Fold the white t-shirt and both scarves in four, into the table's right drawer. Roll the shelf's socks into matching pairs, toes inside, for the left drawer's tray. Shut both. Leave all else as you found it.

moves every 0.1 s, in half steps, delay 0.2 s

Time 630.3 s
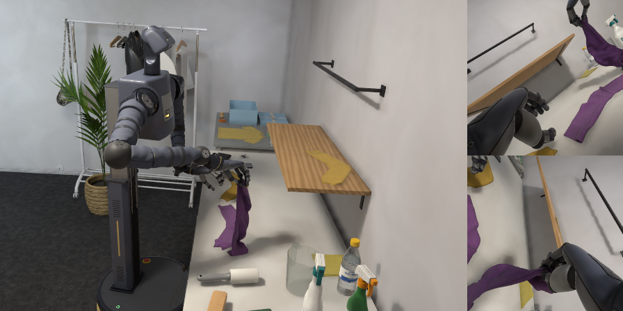C520 R518661607557581483558476578000t514550620i522556625m503556625r487551622l473553609e414614557 L491706695564573478430568523038t515480624i521427625m504427625r487426622l473424609e430666793

R500452524487490505500 L494496516500504496500t500502500
R500452524487490505500 L493496513500504498500t500503500i500498500m500497500r500497500l500498500
R500452524486490503500 L493498513498504498500
R500450524486490503500 L492498515498504498500t500502500i500498500m500497500r500497500l500497500
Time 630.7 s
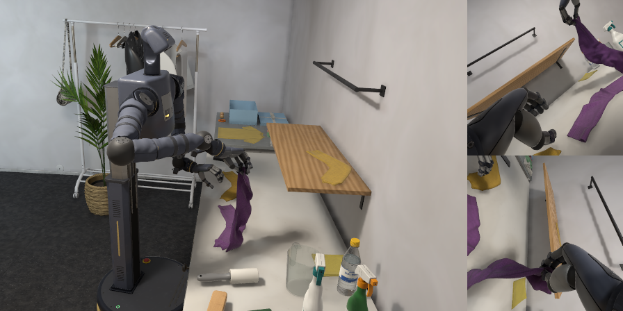C520 R518649610556580478553485583000t514550620i522556625m503556625r487551622l473553609e418611557 L489705698565572476433569525043t515482624i521424625m504424625r487424622l473422609e431663797

R500450524486492503500 L492500515498504498500
R500450524486492503500 L492500515498504498500t500502500i500497500m500498500r500498500l500497500
R500450524486490503500 L494500516500504498500i500498500
R502452522488490503500 L494500516500504498500
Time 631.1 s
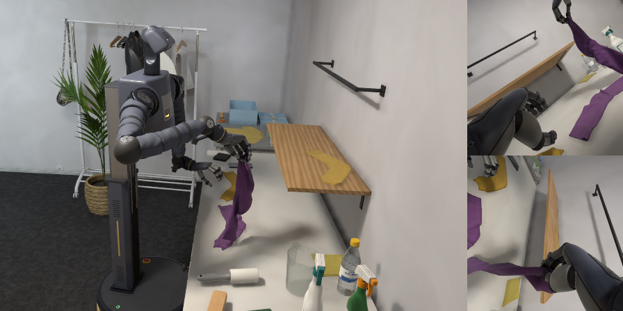C520 R518637613557578473549494587000t514550620i522556625m503556625r487551622l473553609e424610558 L488703700566570473435571526047t515484624i521422625m504421625r487421622l473419609e431661800

R502472516492494503500
hold
hold
hold
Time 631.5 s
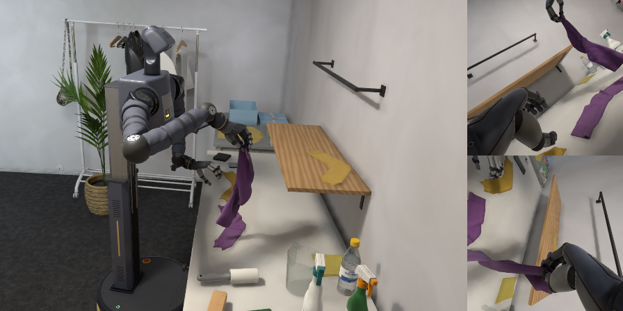C520 R518630615558576471545500589000t514550620i522556625m503556625r487551622l473553609e429609558 L487703702566570472436571528049t515485624i521421625m504421625r487421622l473418609e431659802

hold
hold
R501506508
L500504504
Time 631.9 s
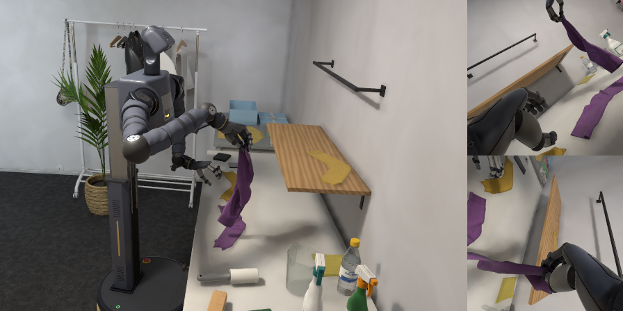C520 R518630615558577471545500589000t514550620i522556625m503556625r487551622l473553609e429610558 L487703702566570472436571528050t515485624i521421625m504421625r487421622l473418609e431659802

hold
hold
hold
hold
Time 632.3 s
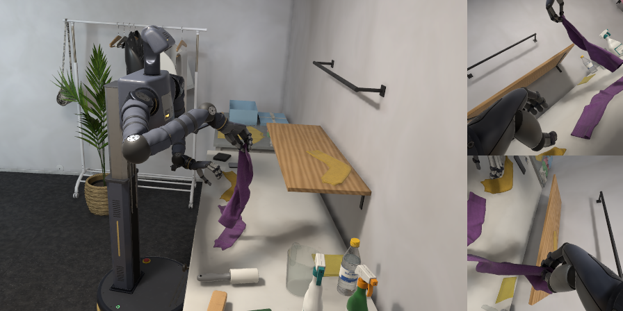C520 R518631615558577471545500589000t514550620i522556625m503556625r487551622l473553609e428610558 L487703702566570472436571528050t515485624i521421625m504421625r487421622l473418609e431659802

hold
hold
hold
hold
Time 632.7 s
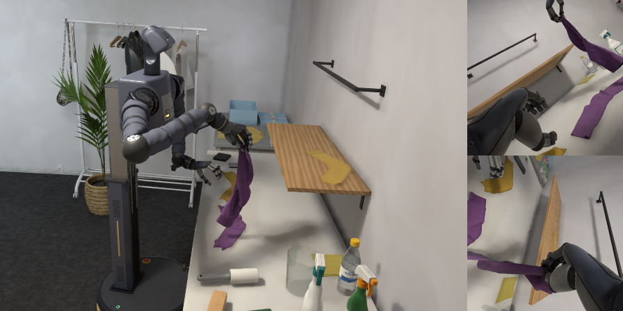C520 R518631615557577471545500589000t514550620i522556625m503556625r487551622l473553609e428610558 L487703702566570472436571528050t515485624i521421625m504421625r487421622l473418609e431659802

hold
hold
hold
hold
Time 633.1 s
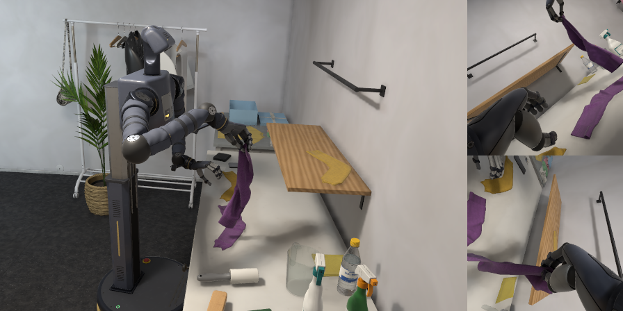C520 R518631615557577471545500589000t514550620i522556625m503556625r487551622l473553609e428610558 L487703702566570472436571528050t515485624i521421625m504421625r487421622l473418609e431659802

hold
hold
hold
hold
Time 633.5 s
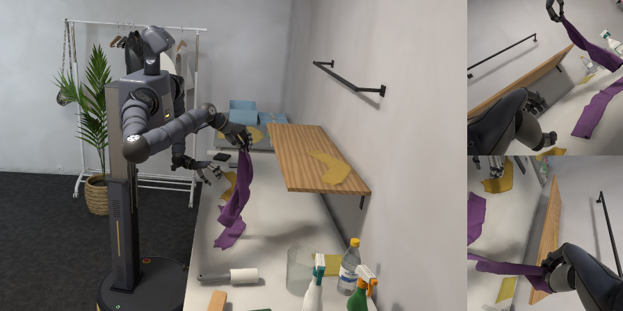C520 R518630615557577471545500589000t514550620i522556625m503556625r487551622l473553609e428610558 L487703702566570472436571528050t515485624i521421625m504421625r487421622l473418609e431659802

hold
hold
hold
hold
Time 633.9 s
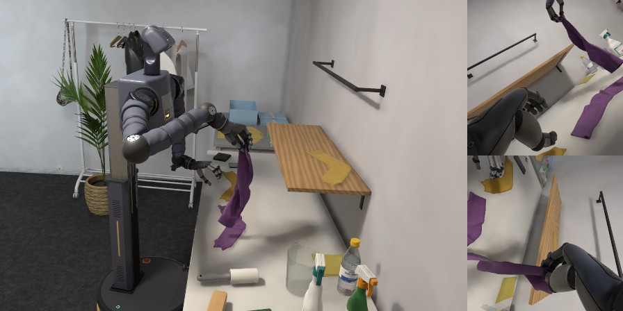C520 R518631615557577471545500589000t514550620i522556625m503556625r487551622l473553609e428610558 L487703702566570472436571528050t515485624i521421625m504421625r487421622l473418609e431659802

hold
hold
hold
hold
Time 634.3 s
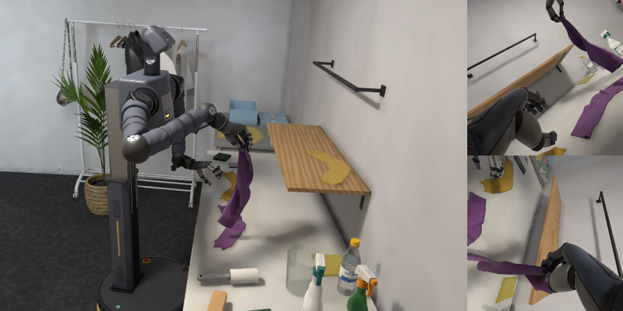C520 R518631615557577471545500589000t514550620i522556625m503556625r487551622l473553609e428610558 L487703702566570472436571528050t515485624i521421625m504421625r487421622l473418609e431659802

hold
hold
R503504512 L501504506t500499500i500501500m500501500r500501500
R503504532 L502498522500498500500t500496500i500502500l500502500
R501506554500500500500 L504490543500496500500t501490499i500505499m500503499r500503500l500504500
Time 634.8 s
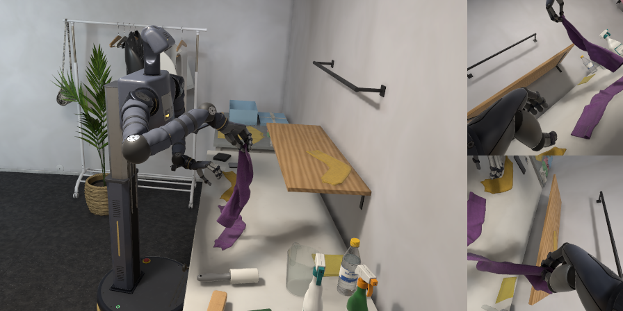C520 R518630615557577471545500589000t514550620i522556625m503556625r487551622l473553609e429610558 L487703702566570472436571528049t515485624i521421625m504421625r487421622l473418609e431659802

R502506566 L505488551500496502500t500495500i500502500m500502500
R502504566 L507488551500496502500t501487498i500507499m500505499r500504500l499504500
R502504564 L507488549500496502500t500499500i500501500m500501500
R502506562 L507488547500496502500t501491498i500506499m500503499r500504500l500503500e505490509
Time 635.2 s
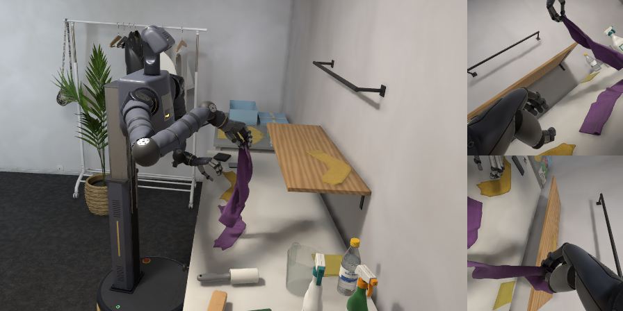C520 R518631626558576471545500589000t514550620i522556625m503556625r487551622l473553609e439614562 L488699711566571474434571526038t515477624i521425625m504424625r487424622l473422609e432653809

R502506560 L507486547500496502500t499505501i500500501m500502501l500502500
R502506560 L509486547500496500500t500497500i500502500m500501500r500503500l500503500
R502506562 L510484545500496502500t499505502i500500501m500502501
R502506562 L512484543502496502500t500496500i500502500m500501500r500503500l500503500
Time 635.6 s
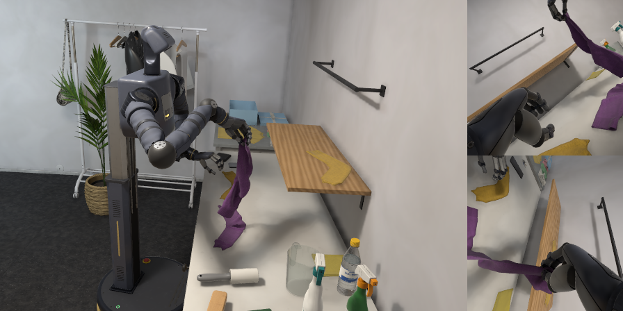C520 R518631638558576471545500589000t514550620i522556625m503556625r487551622l473553609e451617569 L490695720566571476433570524032t515474624i521428625m504427625r487428622l472425609e434645816

R502504559 L512484543502496500500t501486497i500508499m500505499
R501506556 L510484543500494500500t500499500i500504500m500505500r500504500l500504500
R501506556 L512482541500494502500t499500500i500501500m500501500
R502506559 L512482539500496502500t500496499i500503500m500502500r500503500l500504500
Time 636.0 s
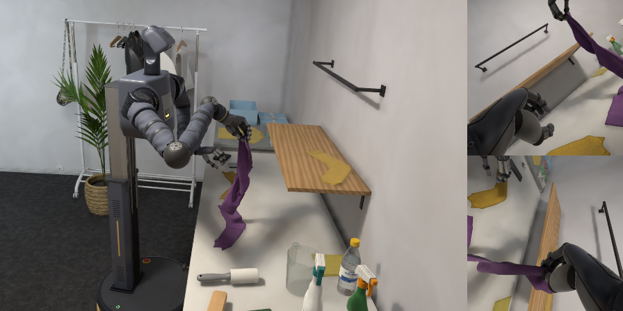C520 R518631650558576471545500589000t514550620i522556625m503556625r487551622l473553609e462620577 L493691729566572479431569523019t516466623i521434625m504431625r487431622l472428609e435636821

R502506560 L514482542500496502500t500502501i500501500m500503500l500502500
R502506560 L518478542500496502500t500497500i500502500m500502500r500503500l500503500
R502506562 L524474543502496502500t501488496i500507498m500505499
R502508566 L528472543502496502500t500502500i500501500m500502500r500503500l500503500
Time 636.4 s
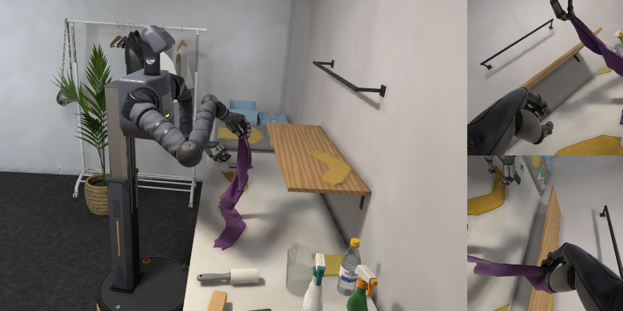C520 R518632662558576471545500589000t514550620i522556625m503556625r487551622l473553609e471622588 L496685737565574481429568521019t515468624i521435625m504433625r487434622l472432609e438627825

R501510568 L532470543500496504500t500495499i500503500m500502500
R501510568 L536468544500496504500t499506503i500498502m500501501r500503500l500503500
R501508568 L538466544502496502500t500501500i500499500
R502510566e503500508 L540466544502496502500t501490497i500506498m500504499r500503500l500503500
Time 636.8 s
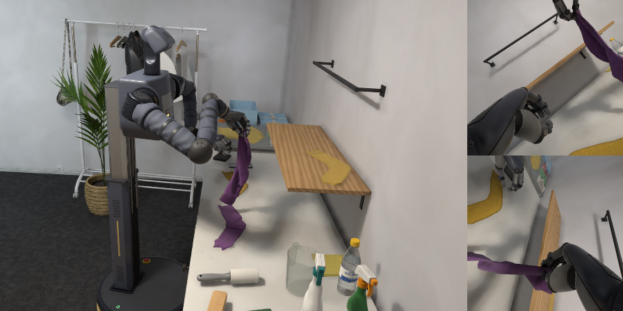C520 R518634675558576471545500589000t514550620i522556625m503556625r487551622l473553609e479624600 L503678745563576483427565519012t515464623i521438625m504436625r487437622l472435609e443613829

R502510564 L540466542500496502500t500502501i500502500m500502500
R502510560 L539468538500496502500t501494499i500504499m500502499r500503500l500503500
R503510557 L535470536500496502500t499506503i500498502m500502501
R501510550 L533472533500496502500t500501500i500499500m500501500r500503500l500503500
